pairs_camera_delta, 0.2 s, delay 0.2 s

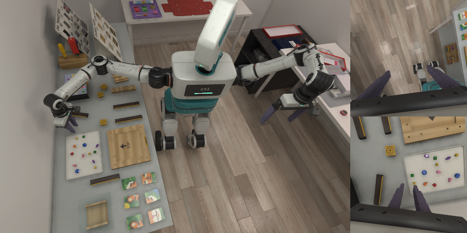R -581 65 1097, -9 51 85, -6 85 -52, 32. L 459 14 864, -10 51 85, -99 4 -15, 128. Base. Camera 1121, 10 -51 -85

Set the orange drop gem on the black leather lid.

R: position x=-14 y=+49 z=-23 rotation rx=-3.3 ry=+16.3 rz=+27.7 | L: position x=+0 y=+0 z=+0 | base forward=+0 left=+0 turn_left=+0.0
